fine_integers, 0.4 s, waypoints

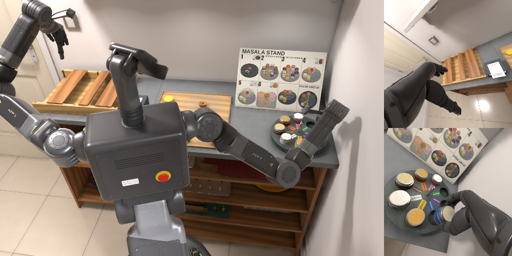R 150 -750 104, 1 0 -100, 90 -44 1, 43, tips 14 18 124, 24 76 125, 7 77 125, -10 43 56, -22 42 51. L 492 242 466, 1 0 -100, -100 2 -1, 96, tips 15 12 123, 21 -106 124, 4 -106 125, -13 -107 122, -28 -104 102. Base. Camera -759 -55 1053, 74 -12 -66, -20 -98 -5
15028,-74962,10417,26599,16627,56,4348,1390,1780,12430,2360,7602,12511,655,7654,12515,-1007,4256,5587,-2169,4152,5108,49227,24161,46599,-21969,22408,-65,9600,1507,1200,12308,2109,-10566,12424,398,-10620,12530,-1253,-10689,12155,-2813,-10438,10222,0,0,0

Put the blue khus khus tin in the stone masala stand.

15192,-74723,10450,26600,16627,60,2881,1466,3169,12226,2270,6926,12418,665,7020,12351,-1020,4282,5551,-2096,4067,5178,49218,24156,46605,-21977,22418,-61,9600,1507,1199,12309,2109,-10566,12424,398,-10619,12530,-1253,-10689,12155,-2813,-10438,10221,-15,3,0
